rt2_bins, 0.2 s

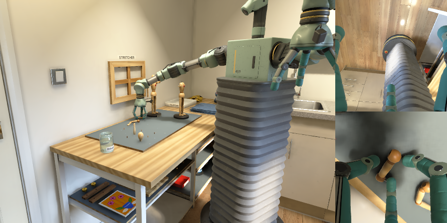R 388 -701 33, -3 -6 -100, 58 81 -7, 41, tips 0 -29 146, 24 14 147, -25 15 146. L 455 472 406, 0 1 -100, 91 -42 -1, 142, tips 0 82 147, 71 -41 147, -71 -41 147. Base. Camera 1060 764 475, -51 -82 -24, -85 53 0

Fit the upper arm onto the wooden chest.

0 128 128 127 128 128 128 195 128 130 128 126 127 128 129 127 128 128 128 128 128 128 128 0 128 128 128 128 128 128 128 128 128 128 128 128
